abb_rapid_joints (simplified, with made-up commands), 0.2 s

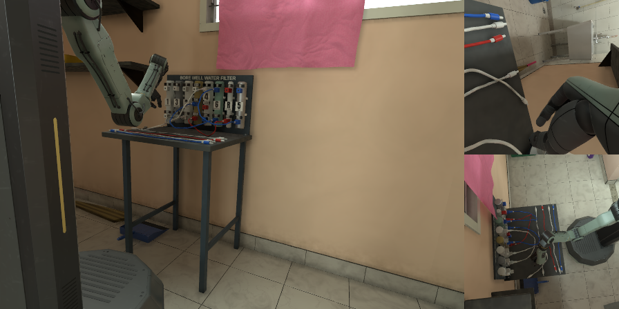R joints -1 29 111 30 -100 -89, 698 104 863, 66 -12 -75, 1 99 -15, 3, tips 19 40 149, 21 72 150, 8 52 89, -13 48 80. Torso joints 449. Base. Camera -565 -648 887, 95 23 -20, 24 -97 5
MoveAbsJ [-1.3,29.3,110.8,29.8,-100.4,-89.1], v10, fine, tool0;
g_MoveTo 3.0;
Set_thumb [19.3,40.2,148.9];
Set_index [21.3,72.2,150.4];
Set_middle [8.0,52.4,89.2];
Set_ring [-13.4,48.1,79.5];
Set_torso [449.2];
Set_base [0.0,0.0,0.0];

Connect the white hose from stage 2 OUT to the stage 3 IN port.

MoveAbsJ [-3.8,29.7,103.1,32.8,-97.0,-94.8], v300, fine, tool0;
Set_thumb [19.4,40.4,149.0];
Set_index [21.3,72.1,150.4];
Set_middle [8.0,52.2,88.7];
Set_ring [-13.5,48.6,79.2];
Set_base [-0.1,0.0,0.0];
